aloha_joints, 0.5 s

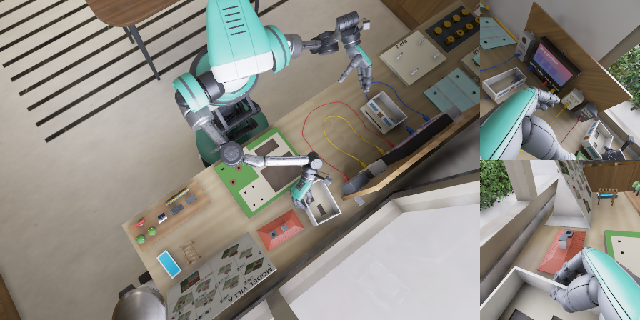R joints 100 2 -85 59 34 -104 157, 716 -51 60, 64 1 -77, -5 -100 -5, 0, tips 16 38 124, 22 52 126, 4 52 124, -13 51 121, -27 49 109. L joints 47 64 30 129 81 -101 109, 446 313 336, 55 -72 -43, -67 -68 29, 96, tips 15 12 123, 21 -106 124, 4 -106 125, -13 -107 122, -28 -104 102. Torso joints 141. Base. Camera 640 -355 1261, -21 15 -97, 57 82 1
[0.821, 1.117, 0.524, 2.258, 1.413, -1.764, 1.905, 1.00, 0.015, 0.012, 0.123, 0.021, -0.106, 0.124, 0.004, -0.106, 0.125, -0.013, -0.107, 0.122, -0.028, -0.104, 0.102, 1.748, 0.039, -1.481, 1.026, 0.594, -1.817, 2.732, 0.00, 0.016, 0.038, 0.124, 0.022, 0.052, 0.126, 0.004, 0.052, 0.124, -0.013, 0.051, 0.121, -0.027, 0.049, 0.109, 0.141, 0.000, 0.000, 0.000]

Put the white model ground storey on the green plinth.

[0.821, 1.117, 0.524, 2.259, 1.413, -1.765, 1.905, 1.00, 0.015, 0.012, 0.123, 0.021, -0.106, 0.124, 0.004, -0.106, 0.125, -0.013, -0.107, 0.122, -0.028, -0.104, 0.102, 1.777, 0.058, -1.456, 1.057, 0.598, -1.831, 2.701, 0.00, 0.018, 0.067, 0.110, 0.019, 0.035, 0.118, 0.005, 0.046, 0.121, -0.012, 0.049, 0.120, -0.026, 0.048, 0.109, 0.141, 0.000, 0.000, 0.000]
